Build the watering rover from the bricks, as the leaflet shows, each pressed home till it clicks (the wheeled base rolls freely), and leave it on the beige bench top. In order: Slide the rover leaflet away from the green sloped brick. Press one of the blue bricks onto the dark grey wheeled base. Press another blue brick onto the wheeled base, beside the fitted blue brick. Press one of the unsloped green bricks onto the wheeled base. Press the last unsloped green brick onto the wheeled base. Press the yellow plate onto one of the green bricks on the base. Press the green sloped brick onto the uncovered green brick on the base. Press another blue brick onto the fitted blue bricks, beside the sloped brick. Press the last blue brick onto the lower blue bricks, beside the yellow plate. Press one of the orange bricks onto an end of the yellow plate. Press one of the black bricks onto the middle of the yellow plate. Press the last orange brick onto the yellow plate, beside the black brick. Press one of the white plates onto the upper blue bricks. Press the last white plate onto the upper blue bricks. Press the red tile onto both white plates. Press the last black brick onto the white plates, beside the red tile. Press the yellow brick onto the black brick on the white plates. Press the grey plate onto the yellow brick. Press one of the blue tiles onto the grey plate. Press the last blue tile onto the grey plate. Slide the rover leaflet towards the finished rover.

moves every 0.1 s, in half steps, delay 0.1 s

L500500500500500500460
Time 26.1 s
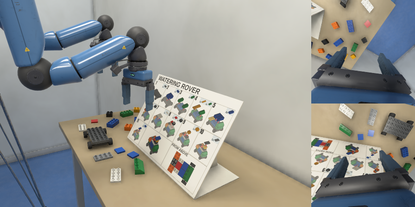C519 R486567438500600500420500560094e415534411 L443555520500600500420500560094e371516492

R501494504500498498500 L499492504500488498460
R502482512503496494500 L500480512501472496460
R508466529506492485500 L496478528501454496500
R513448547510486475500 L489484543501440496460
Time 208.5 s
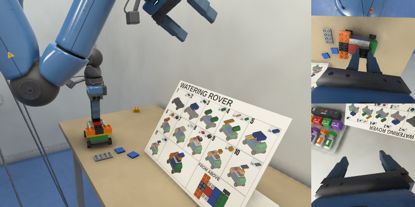C519 R525499391579558518451544575094e434531370 L442587461500600500461500592025e362534468

L500514500
L500516500
L500516500
L498518501
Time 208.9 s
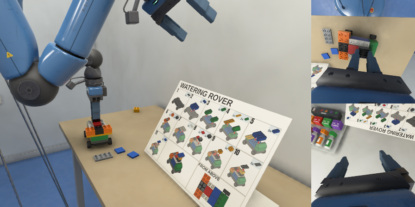C519 R525499391580558518451544575094e434531370 L442587461500600500461500592025e363534468

hold
hold
hold
L499508503
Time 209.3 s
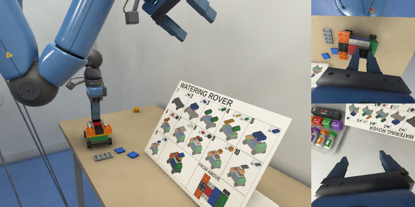C519 R525499391579558518451544575094e434531370 L442588461500600500462500592025e363534468

L499500503501500502510
L498498501501500502508
hold
hold
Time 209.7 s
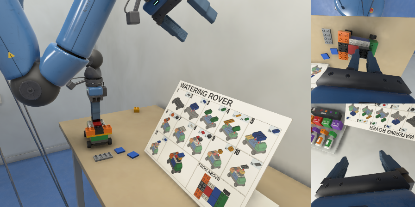C519 R525500391579558518451544575094e434531370 L442588461500600500462500592025e363534468

hold
hold
L501498502500500500514
L504488507500496500500
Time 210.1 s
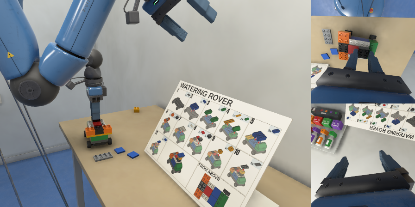C519 R525499391579558518451544575094e434531370 L442587461499600500462500592033e363534468

L508476516500492500500
L515478537500484500500
L524486560500474500500
R500500500 L536492583500464500500
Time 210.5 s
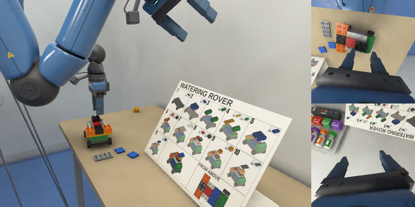C519 R525499391579558518451544575094e434531370 L444583467500600500453500588047e364535467

L544498601500456500500
L547500613500450500500
L550500618503448501500
L550500618503448501500
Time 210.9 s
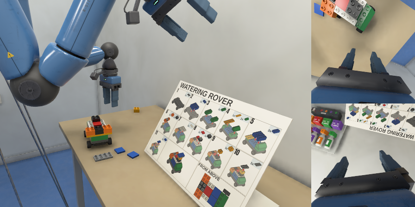C519 R525499391579558518451544575094e434531370 L454583490500600499425500567047e376535467

L550500618502448499500
L550500618502448499500
L549500616503450501500
L546506611503452501500
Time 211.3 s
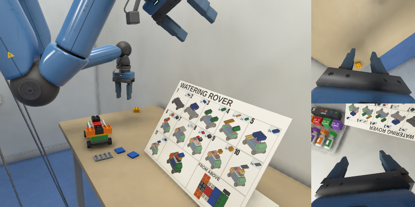C519 R525499391579558518451544575094e434531370 L465583517499600499405500532047e394533476

L544518603502454499500
L539538588502462499500
L531554569502470499500
L520558548502478499500
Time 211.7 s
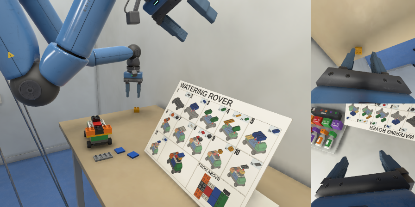C519 R525499391579558518451544575094e434531370 L474589538499600499400499501047e408526490

L513552529502486499500
L506538512502492499500
L504522503
L502510499
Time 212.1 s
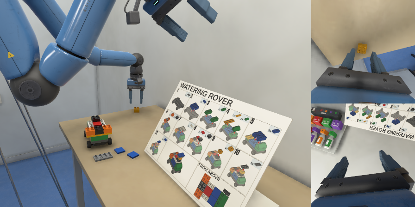C519 R525499391579558518451544575094e434531370 L476599544499600500400499491047e415521497

hold
hold
hold
L503520501
L505536502499502498500
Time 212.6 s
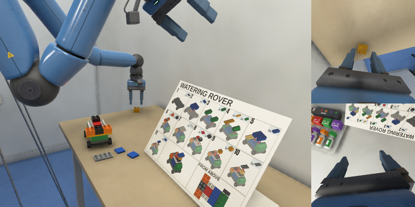C519 R525499391579558518451544575094e434531370 L476600544500600500400500491047e415521497

L504530500
L503516501502500499500
hold
hold
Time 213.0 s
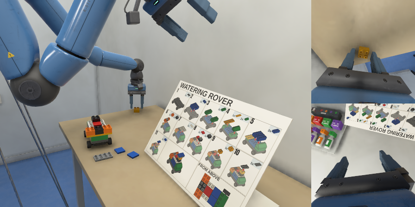C519 R525500391579558518451544575094e434531370 L477606544500600500400500492047e418519499

L499500498500500500460
L499500498500500500460
L500500500500500500460
hold
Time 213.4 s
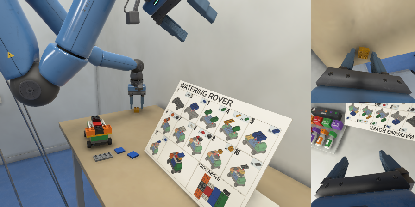C519 R525499391579558518451544575094e434531370 L477607544500600500400500492047e418519499

L500498500500500500460
hold
hold
hold
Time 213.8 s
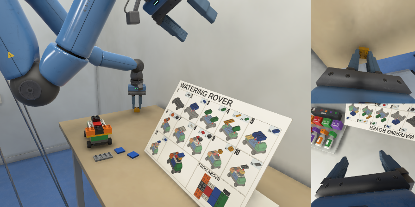C519 R525499391579558518451544575094e434531370 L477606544500600500400500492025e418519499

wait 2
L498486496
L495470491500504500500
L489448474500512500500
L480430456500520500500
